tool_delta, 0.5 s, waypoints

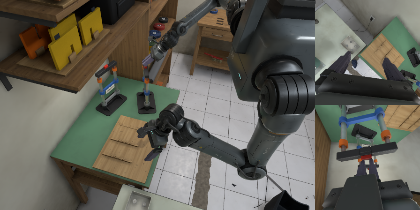R -38 738 1049, -69 72 -9, 13 0 -99, 13. L -14 716 446, -43 90 -3, -31 -12 94, 94. Base. Camera 1088, 4 73 69, 100 -5 0

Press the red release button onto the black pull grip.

R516501508501503501500 L499498499500500500500 B500500500
